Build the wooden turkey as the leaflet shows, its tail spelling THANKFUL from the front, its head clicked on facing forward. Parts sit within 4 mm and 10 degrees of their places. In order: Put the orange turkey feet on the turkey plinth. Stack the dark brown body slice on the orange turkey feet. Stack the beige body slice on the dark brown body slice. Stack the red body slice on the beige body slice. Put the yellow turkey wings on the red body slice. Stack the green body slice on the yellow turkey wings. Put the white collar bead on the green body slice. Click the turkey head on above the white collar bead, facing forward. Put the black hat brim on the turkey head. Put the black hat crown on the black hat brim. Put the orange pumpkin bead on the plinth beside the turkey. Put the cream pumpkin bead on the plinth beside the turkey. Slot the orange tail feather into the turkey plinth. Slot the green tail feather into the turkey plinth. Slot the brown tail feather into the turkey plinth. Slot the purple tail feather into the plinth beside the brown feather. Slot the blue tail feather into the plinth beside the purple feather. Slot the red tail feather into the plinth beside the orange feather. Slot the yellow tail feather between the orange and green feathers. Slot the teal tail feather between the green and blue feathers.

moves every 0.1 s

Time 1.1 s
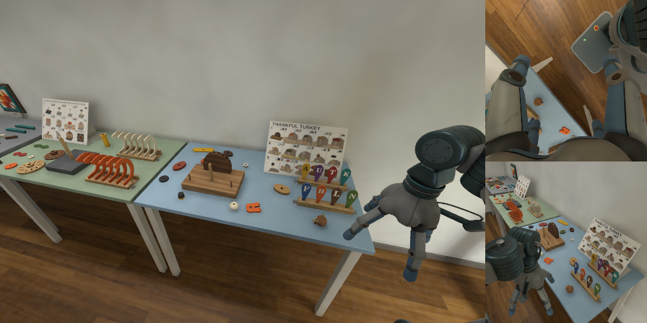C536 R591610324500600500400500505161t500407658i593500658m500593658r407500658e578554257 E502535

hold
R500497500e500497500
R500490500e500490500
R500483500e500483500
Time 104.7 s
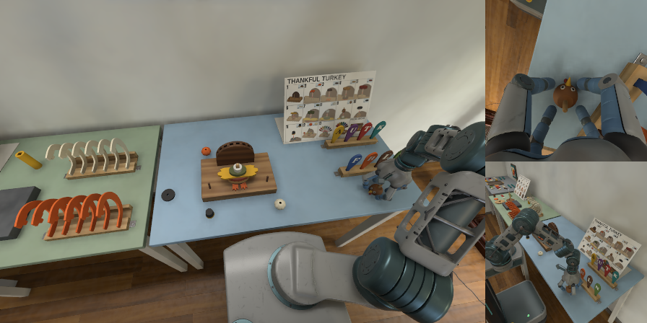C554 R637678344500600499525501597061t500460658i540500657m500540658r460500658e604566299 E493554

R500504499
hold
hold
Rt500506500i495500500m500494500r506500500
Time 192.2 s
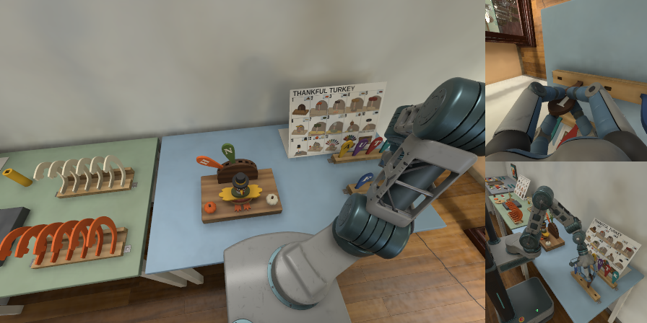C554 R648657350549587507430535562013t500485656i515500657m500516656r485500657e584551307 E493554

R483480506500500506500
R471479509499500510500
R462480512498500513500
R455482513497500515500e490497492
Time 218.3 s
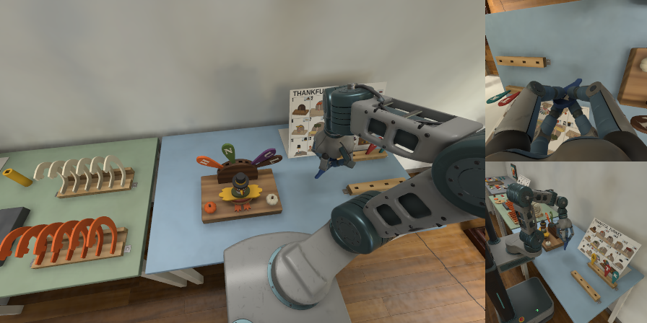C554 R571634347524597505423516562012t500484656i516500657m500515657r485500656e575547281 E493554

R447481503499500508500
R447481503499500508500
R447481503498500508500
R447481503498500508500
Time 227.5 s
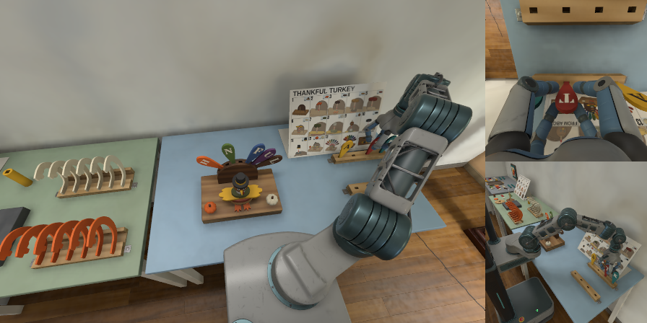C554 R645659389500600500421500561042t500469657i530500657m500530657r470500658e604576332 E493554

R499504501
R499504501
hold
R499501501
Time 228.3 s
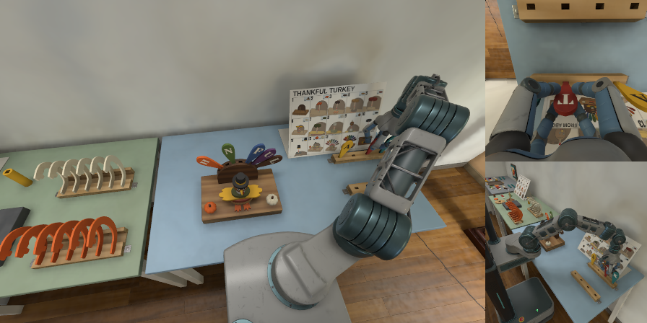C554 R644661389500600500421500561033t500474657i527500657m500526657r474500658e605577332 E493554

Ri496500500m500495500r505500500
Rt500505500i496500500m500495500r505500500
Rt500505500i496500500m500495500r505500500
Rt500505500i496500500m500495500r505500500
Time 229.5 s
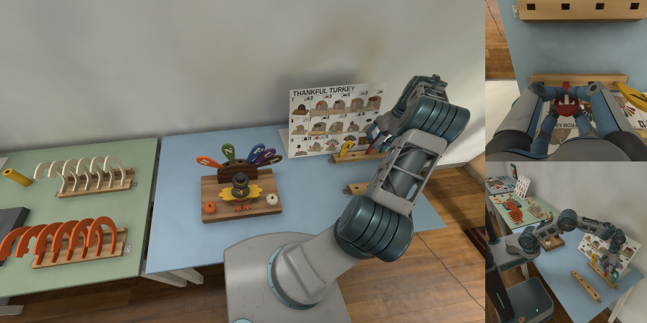C554 R644661389500600500421500561011t500484657i517500657m500515657r485500657e605577332 E493554

hold
Rt500510495
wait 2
R500497500
R499493500
R498488498
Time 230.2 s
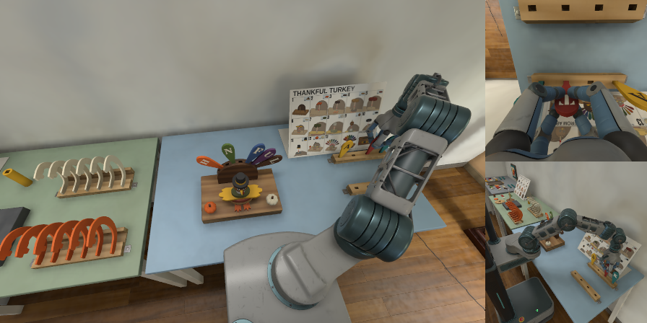C554 R644659389500600500421500561011t500485657i516500657m500515657r485500657e604577331 E493554

R496486493
R490486484
R483488473
R478490464
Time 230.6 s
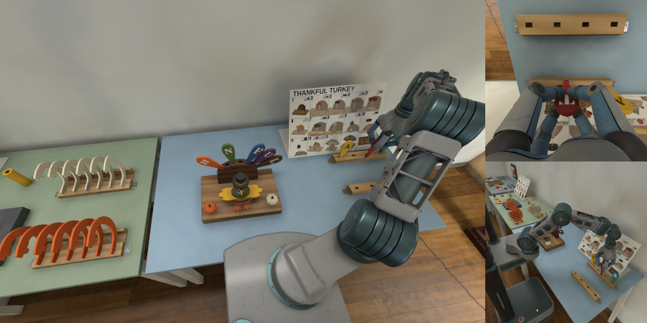C554 R639654381501600501421500561011t500485657i516500656m500515657r485500657e601569325 E493554

R475493458
R473494455
R472494454
R472494455
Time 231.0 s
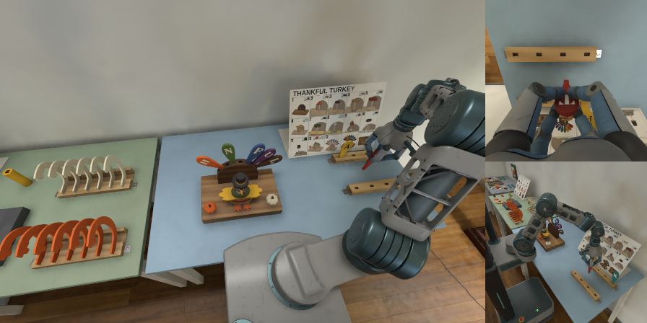C554 R627651362501600501421500561011t500485657i516500656m500515657r485500657e594557308 E493554

R472496456499500502500
R476499462
R481502469
R488505481
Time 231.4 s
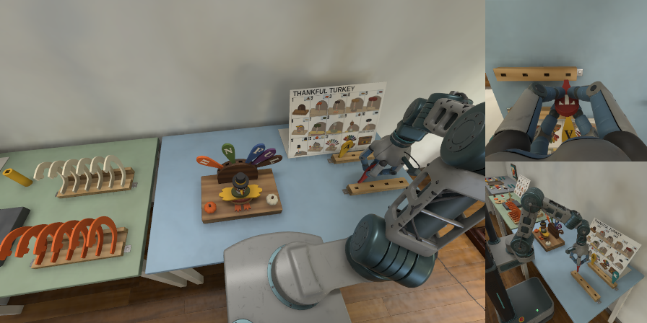C554 R617651347500600501421500561011t500485657i516500656m500515657r485500657e588550293 E493554

R494507490
R498507497
R500505499
R500502500
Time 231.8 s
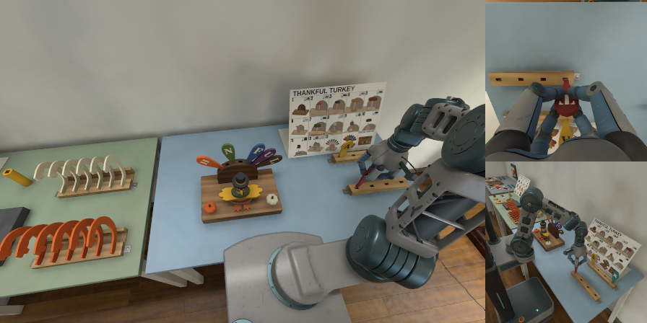C554 R617654346499600500421500561011t500485657i516500656m500515657r485500657e587550292 E493554

hold
Ri488499493m499486492r515499492
Ri488499493m499486492r515499492
Ri488499493m499486492r515499492
Ri488499494m499486493r515499493
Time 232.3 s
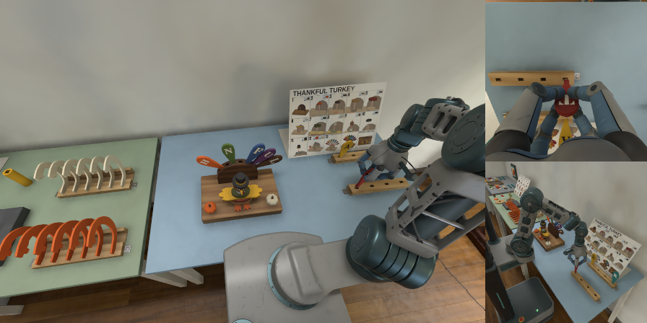C554 R617654346499600500421499561011t500485657i516500656m500515657r485500657e588550292 E493554

Ri488499494m499486493r515499493
Ri488499494m499486493r515499493
Ri488499494m498486493r515499492
Ri488499494m498486493r515499492
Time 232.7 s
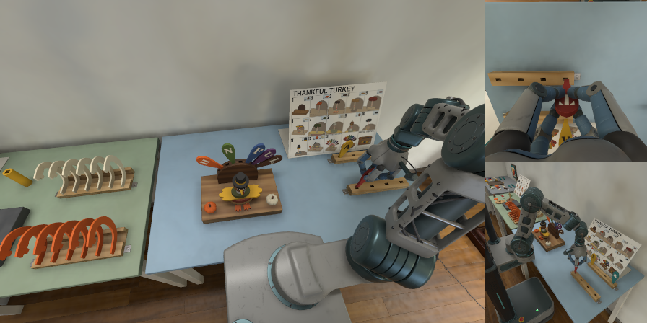C554 R617654346499600500421499561011t500485657i516500656m500515657r485500658e588550292 E493554

R500501500500499499500i488499494m498486493r515499492
Ri488499494m498486492r515499492
R501502500i488499494m498486492r515499492
R502504500501499500500i488499494m498486492r515499492
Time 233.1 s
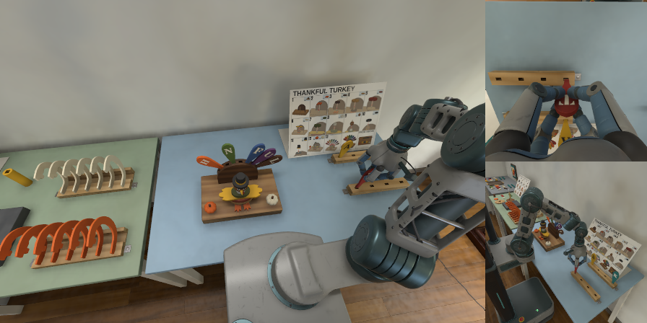C554 R617654346500600500420500560011t500485657i516500656m500515657r485500658e588550292 E493554

R502506500501498499500i488499494m498486493r515499492
R501507499i488499494m498486493r515499492
R500507500i488499494m498486493r515499492
R500506500i488499494m498486493r515499492
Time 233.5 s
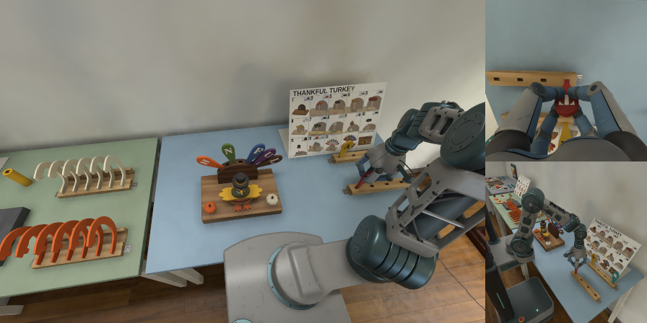C554 R617657346501600501419500559011t500485657i516500656m500515657r485500658e588551293 E493554

R500504500i489499494m498486493r515499492
Ri489499494m498486493r515499492
Ri489499494m498486493r515499492
R500500500i489499494m498486493r515499492
Ri489499494m498486493r515499492
Ri489498494m498486492r515498491
R500503500i489498494m498486492r515498491
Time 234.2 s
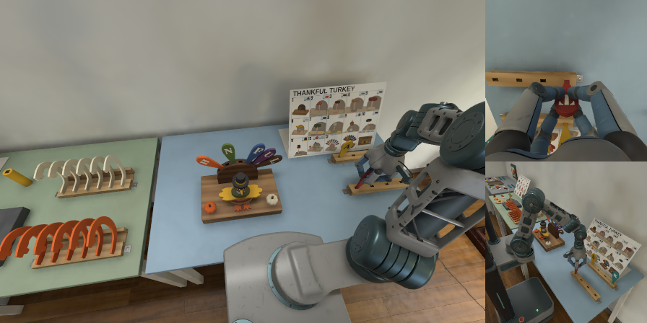C554 R617658346501600501419500559011t500485657i516500656m500515657r485500657e588551294 E493554

R500506500i489498495m498486493r515498492
R500507500i489498494m498487493r515498492e504504501
R500507500t500508496i492499496m498490495r511499494
Rt500503499i497500499m499496498r504500498
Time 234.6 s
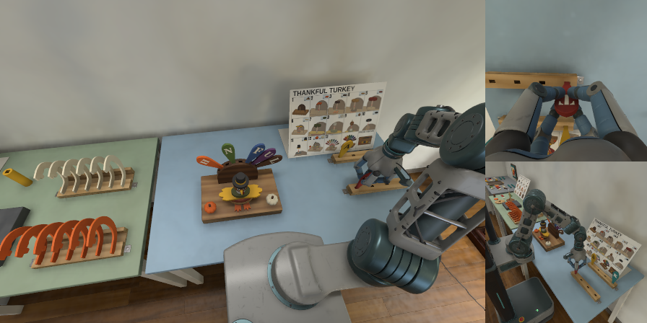C554 R617661346501600501419500559011t500485657i516500656m500515657r485500657e590552295 E493554

Rt500499500i501500500m500501500r499500500
Rt500497500i503500500m500503500r497500500
Rt500495500i505500500m500505500r495500500
Rt500486500i515500501m500514500r486500500
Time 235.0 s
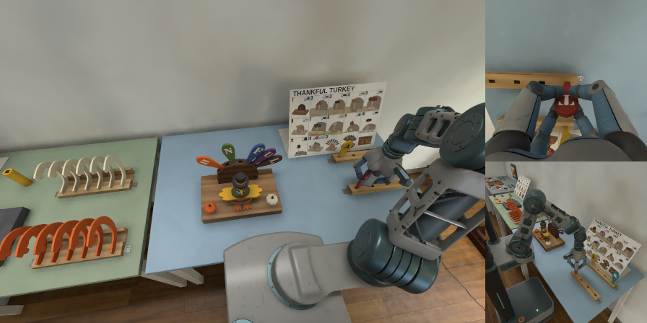C554 R617661346501600501419500559020t500480657i520500656m500519657r481500657e590552294 E493554

Rt500486500i515500501m500514500r485500500
Rt500492500i508500501m500509500r491500500
Rt500499500i501500500r497500500
Ri498500500r501500500
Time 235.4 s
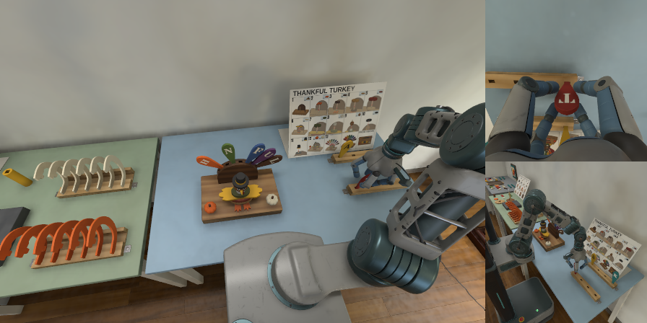C554 R617661346501600501419500559041t500470657i530500657m500530657r470500658e590552294 E493554

hold
hold
R500501500499500503500t500499500i501500500m500501500r499500500
R501501500499501506500i501500500
R503501501498501510500
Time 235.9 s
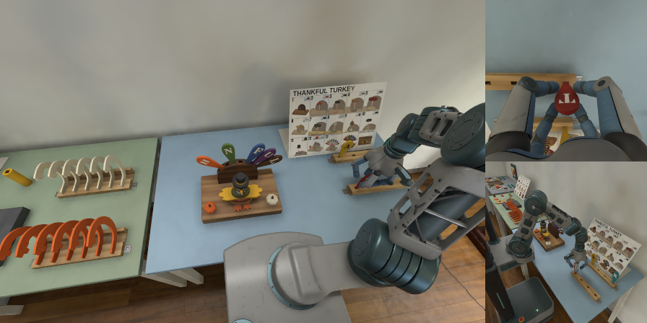C554 R617661346495600500420496560042t500470657i531500657m500530657r470500658e591553295 E493554

R503502501498500515500
R503502501498500518500
R504503501497501518500
R504503501497501519500
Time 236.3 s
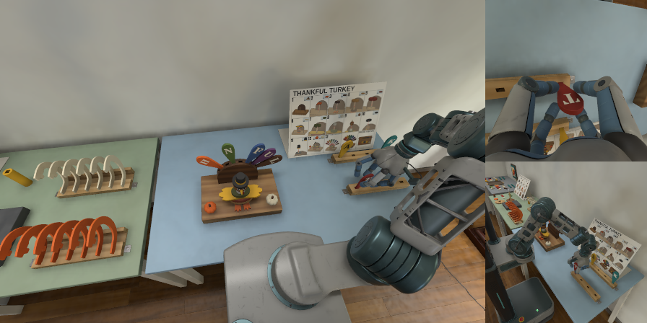C554 R618662346474596496423481561042t500469657i531500657m500531657r469500658e602558300 E493554

R503503501497501519500
R503503500498501518500
R503503500498501517500
R502502500498500513500
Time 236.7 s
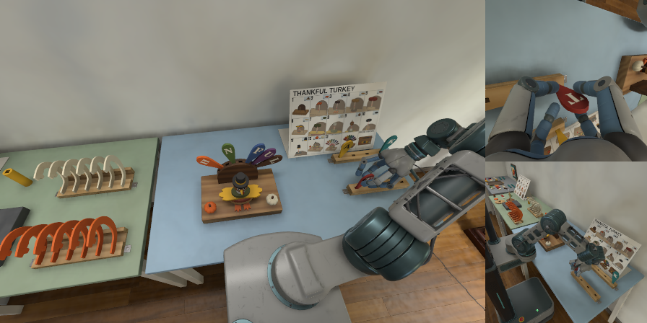C554 R619663346450586494431464562042t500469657i531500657m500531657r469500658e615568307 E493554

R501502500499500509500
hold
R500501499
R500500500
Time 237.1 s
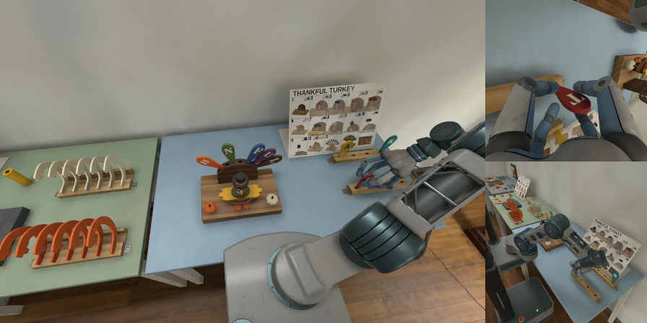C554 R619663346443582493434459563042t500469657i531500657m500531657r469500658e620573309 E493554

hold
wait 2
R499501499
R499503498501499501500
R499504497502499501500
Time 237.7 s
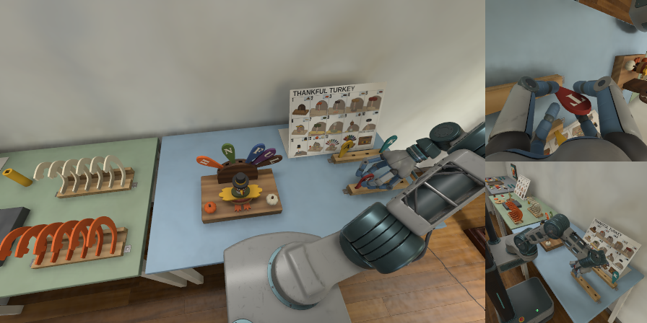C554 R619664346443582493433459562042t500469657i531500657m500531657r469500658e620573309 E493554

R499504497502500501500
hold
R499500500501500500500
R500500500
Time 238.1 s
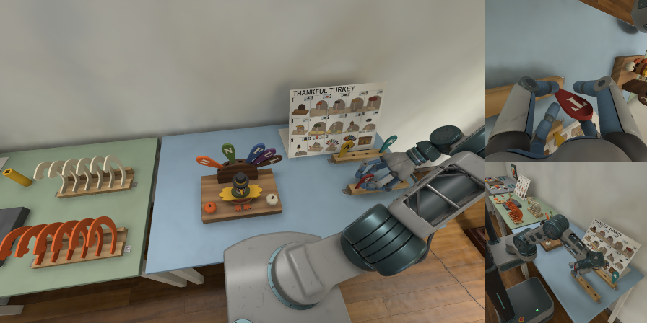C554 R618665345442581495434457561042t500469657i531500657m500531657r469500658e620573308 E493554

Rt500505500i495500500m500496500r505500500
R500500500
Rt500505500m500496500r505500500
Rt500505500i495500500m500496500r505500500
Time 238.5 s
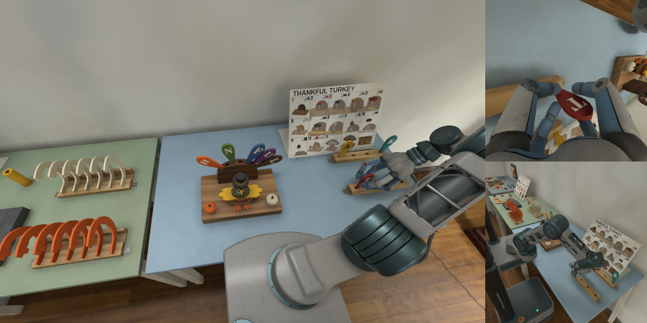C554 R618665345442581495434457561034t500474657i527500657m500527657r474500658e620573308 E493554

Rt500505500i495500500m500496500r505500500
Rt500505500i495500500m500496500r505500500
Rt500505500i495500500m500496500r505500500
Rt500505500i495500500m500496500r505500500
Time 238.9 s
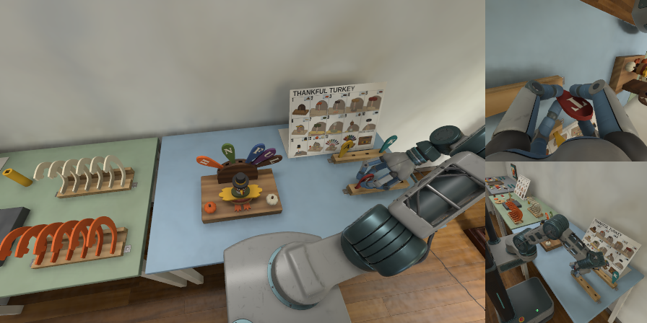C554 R618665345442581495434457561024t500480658i521500657m500523657r479500658e620573308 E493554

Rt500505500i495500500m500496500r505500500
Rt500505500i495500500m500496500r506500500
Rt500500499i495500500m500496500r501500500
Rt500499499i495500500m500495500r500500499
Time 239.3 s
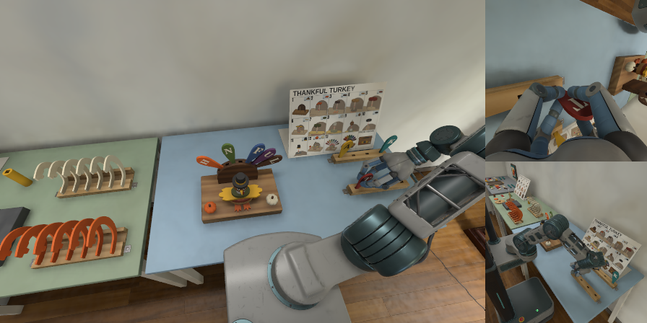C554 R618665345442581495434457561017t500483658i516500658m500519658r482500659e620573308 E493554

Rt500505498i496500498m500496498r507500497
Rt500509497i491500495m500492495r513500494
Rt500512495i486500491m500486492r518500491
hold
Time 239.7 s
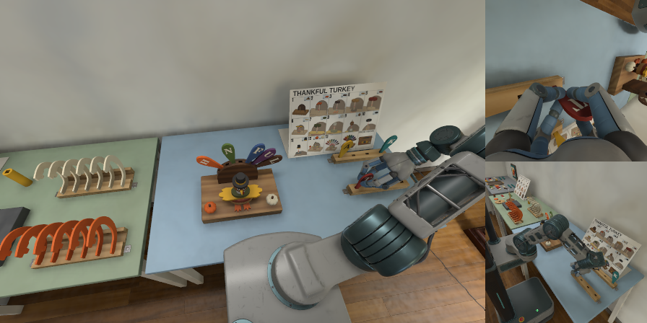C554 R618665345442581495434457561013t500485657i514500657m500517657r484500658e620573308 E493554

hold
hold
R500496500
R499492500
R496487501500500499500
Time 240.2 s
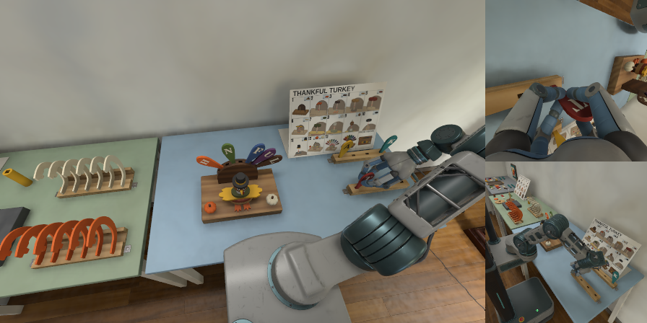C554 R618663345442582495434457561013t500486657i514500657m500517657r484500658e620572307 E493554

R490483504500500498500
R478482509500500497500
R465483515501500495500
R456484519501500492500
